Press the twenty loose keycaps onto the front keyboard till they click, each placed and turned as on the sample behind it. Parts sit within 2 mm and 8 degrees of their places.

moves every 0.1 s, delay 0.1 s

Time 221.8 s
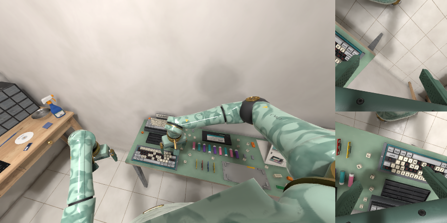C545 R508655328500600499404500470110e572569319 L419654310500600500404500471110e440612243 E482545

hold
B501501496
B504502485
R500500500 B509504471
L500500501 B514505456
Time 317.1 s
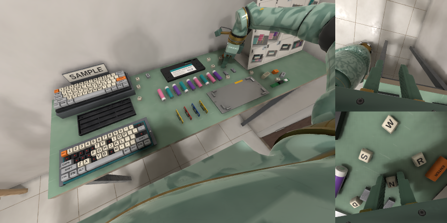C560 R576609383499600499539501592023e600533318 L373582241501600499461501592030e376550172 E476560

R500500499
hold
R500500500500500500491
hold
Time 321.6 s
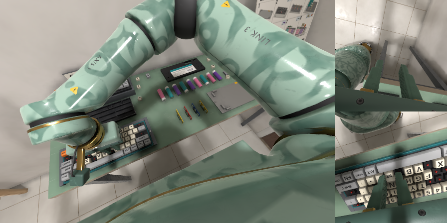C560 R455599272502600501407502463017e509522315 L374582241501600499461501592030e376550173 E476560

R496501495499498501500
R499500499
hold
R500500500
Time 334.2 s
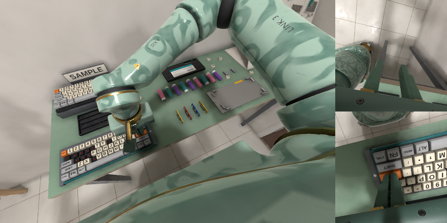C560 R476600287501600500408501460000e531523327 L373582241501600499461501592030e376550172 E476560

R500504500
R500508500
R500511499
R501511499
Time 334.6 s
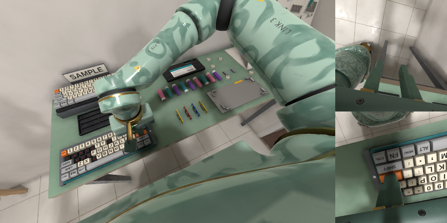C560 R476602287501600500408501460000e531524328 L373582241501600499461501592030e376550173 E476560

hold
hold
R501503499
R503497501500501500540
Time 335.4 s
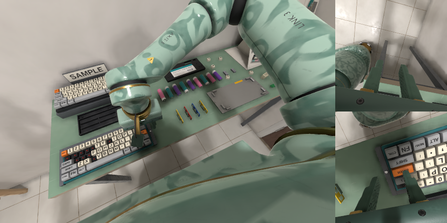C560 R487598292501600500404500473043e544521330 L373582241501600499461501592030e376550173 E476560

R560499529500526500500
R562499530500527499500
R562499529500528499500
R562500529501528499500
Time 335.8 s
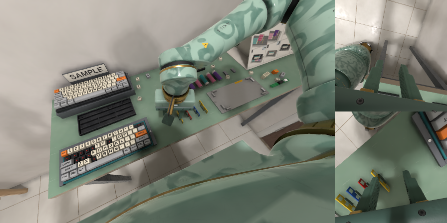C560 R508598302500600499400500506043e568522330 L373582241501600499461501592030e376550172 E476560

R563500529501528499500
R563500529501528499500
R562500529500528499500
R562500530500528499500
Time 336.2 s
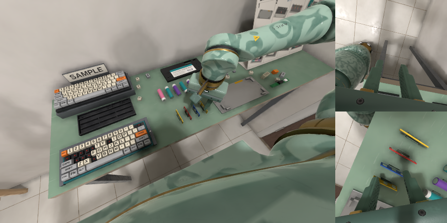C560 R534598313499600500410500544043e601525317 L373582241501600499461501592030e376550172 E476560

R563500530500528499500
R563500529501528498500
R562499528500528498500
R562499529500528499500
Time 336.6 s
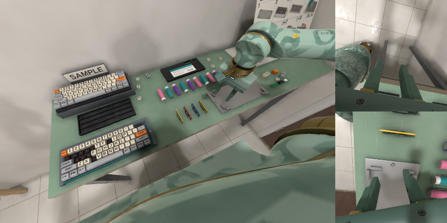C560 R559598325499600500435500576043e622533296 L373582241501600499461501592030e376550172 E476560

R563499530500528499500
R563500529501528499500e510514473
R562500529501528499500e506511482
R562500529500528499500e503507490
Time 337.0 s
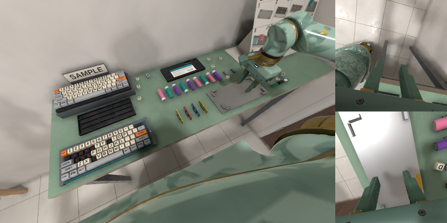C560 R584598336499600500470500595043e629539281 L373582241501600499460501592030e376550172 E476560

R562499529500528499500e501502497
R562499529500528499500e499499503
R562499529500528499500e497496509
R561499529501528499500e495493515
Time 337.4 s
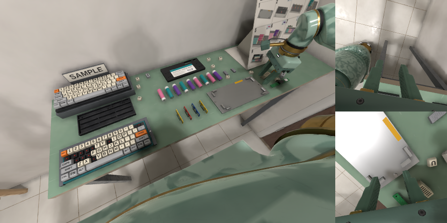C560 R613598349498600499514501599043e629540280 L373582241501600499461501592030e376550172 E476560

R561499530501528499500e492490521
R560500529500527499500
R556503527500526498500
R548507524501523498500
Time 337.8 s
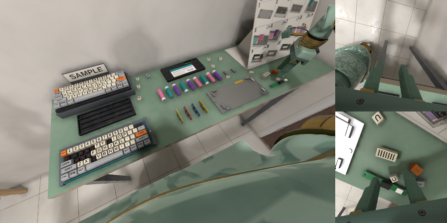C560 R634598359498600499547502588043e626536287 L373582241501600499461501592030e376550172 E476560

R534512517501516498500
R520515511501510498500
R508510506
hold
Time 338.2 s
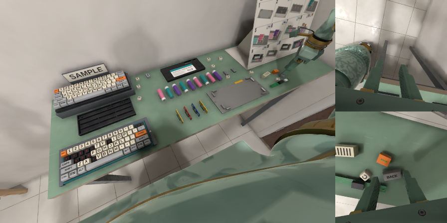C560 R647604365499600499565501576043e619534300 L374582241501600499461501592030e376550172 E476560

R501499501501500500500
hold
R500500500
hold
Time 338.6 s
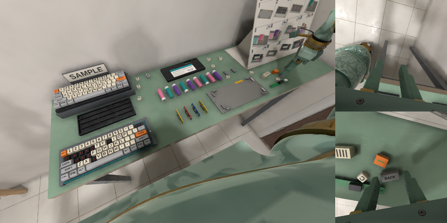C560 R647604366499600500565501576043e618534301 L373582241501600499461501592030e376550172 E476560

hold
R499508499
R499515498500501500500
R499514498
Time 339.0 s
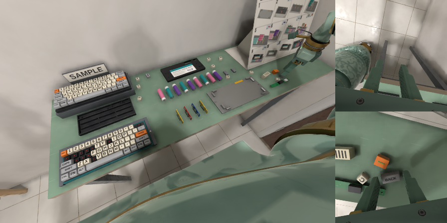C560 R647607365499600500565501576043e618535301 L374582241501600499461501592030e376550172 E476560

R500507499
hold
hold
hold
R500500500500500500491
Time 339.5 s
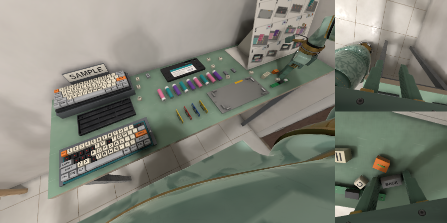C560 R647609365499600500566501575043e618535302 L374582241501600499461501592030e376550172 E476560

hold
hold
R500499500500500500496
R500499500500500500495
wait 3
R498490499
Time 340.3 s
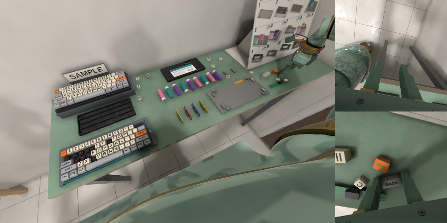C560 R647609365499600500566501575036e617536302 L374582241501600499461501592030e376550172 E476560

R494480497
R482474491500501500500
R468475486500502500500
R455482481500503500500
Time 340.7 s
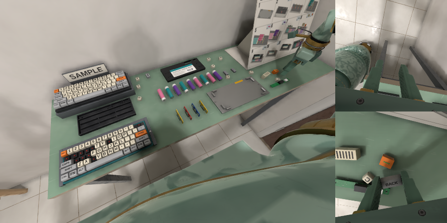C560 R641601363500600500566500575036e624534292 L374582241501600499461501592030e376550172 E476560

R445491477499505500500
R440498475499505501500
R439500474499505501500
R439501474499504501500
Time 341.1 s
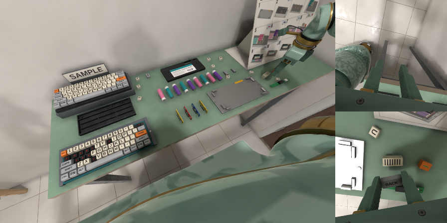C560 R619598354501600501571499571036e629538282 L374582241501600499461501592030e376550172 E476560

R439500475499504501500e500504496
R439501475499505501500e499503501
R438500475500505501500e497499508
R438501474500504501500e495495513
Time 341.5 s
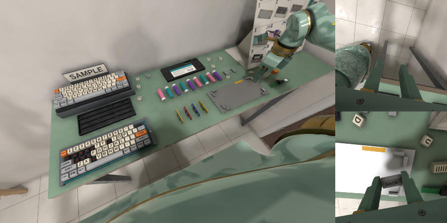C560 R597598346501600500575499567036e629539281 L373582241501600499461501592030e376550172 E476560

R438501474499504501500
R438501474499504501500
R438501474499505501500
R438500473499505501500e477481538
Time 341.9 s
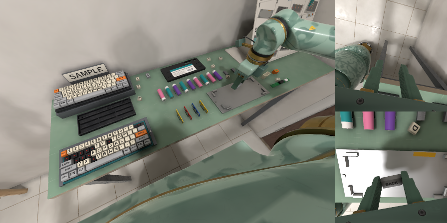C560 R568598334501600501579499561036e624534292 L374582241501600499461501592030e376550172 E476560

R439500474499504502500e469480541
R438500474499504502500e463481543
R438501473499504501500e455484545
R438501473499504501500e447487544
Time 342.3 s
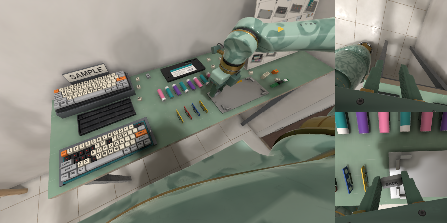C560 R543598325501600500583499556036e609526311 L373582241501600499461501592030e376550173 E476560

R438501473499505501500e441492541
R438501473499505501500e437496536
R438501473499504501500e432499530
R438500473499504501500
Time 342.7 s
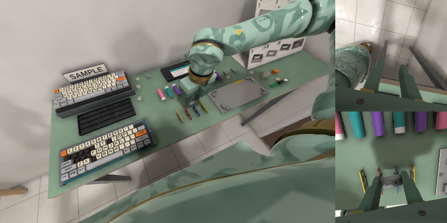C560 R518598315502600500586498550036e583523326 L373582241501600499461501592030e376550172 E476560

R438501472499505501500
R438501472499505501500
R439501472499504501500
R444501474499504501500
